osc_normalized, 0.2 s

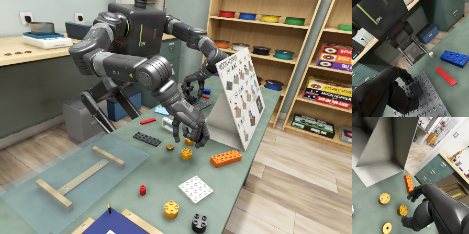R 641 -467 820, 1 0 -100, 94 35 0, 46, tips 15 16 124, 24 77 126, 6 77 126, -10 40 66, -21 39 59. L 463 -104 798, 0 0 -100, 100 -10 0, 46, tips 15 -16 125, 24 -77 125, 6 -77 125, -10 -41 66, -21 -39 59. Base. Camera 855 -919 1173, -44 76 -49, 84 54 8

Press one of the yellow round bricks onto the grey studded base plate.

[0.000, 0.000, 0.000, 0.000, 0.000, 0.000, 0.04, 0.000, 0.000, 0.000, 0.000, 0.000, 0.000, 0.000, 0.000, 0.000, 0.000, 0.000, 0.000, 0.000, 0.000, 0.000, 0.003, 0.002, -0.030, 0.000, 0.000, 0.000, 0.26, -0.001, -0.035, 0.001, 0.000, 0.025, 0.000, 0.000, 0.032, 0.000, 0.000, 0.000, 0.000, 0.000, 0.000, 0.000, 0.000, 0.000, 0.000]
